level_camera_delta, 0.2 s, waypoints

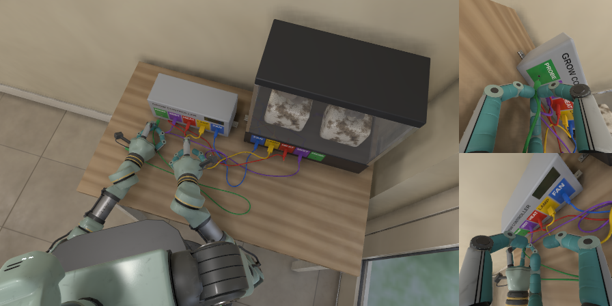R -101 972 403, -8 47 88, 4 89 -46, 28, tips 0 -22 132, 19 11 133, -19 11 133. L -233 1057 520, 31 24 92, 7 -97 23, 6, tips 0 12 133, 8 -5 133, -10 -6 133. Base. Camera 1101, 3 93 37, 100 -4 0

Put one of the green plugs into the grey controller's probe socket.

R500500500500500501501t500500500i500500499m500500499 L503501509500500500494t500486489i481511481m519511481 B500500500
